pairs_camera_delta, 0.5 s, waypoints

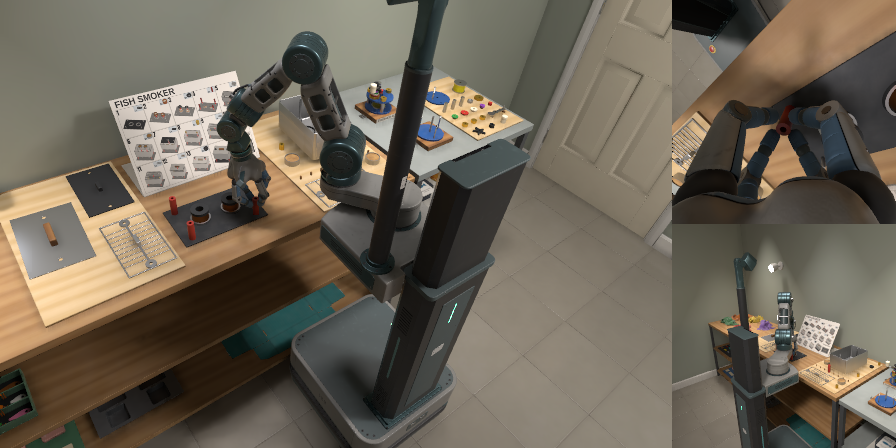R -244 -77 1508, 12 72 69, -72 -41 55, 25, tips 0 -23 157, 22 0 157, 0 22 157, -22 0 157. Base. Camera 1063, 9 -73 -68

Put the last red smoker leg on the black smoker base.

position x=+35 y=-62 z=-17 rotation rx=-0.1 ry=+0.3 rz=-0.3 grip=+8 thumb thumb_x=+0 thumb_y=-4 thumb_z=+0 index index_x=+4 index_y=+0 index_z=+0 middle middle_x=+0 middle_y=+5 middle_z=-1 ring ring_x=-5 ring_y=+0 ring_z=-1 | base forward=+0 left=+0 turn_left=+0.0
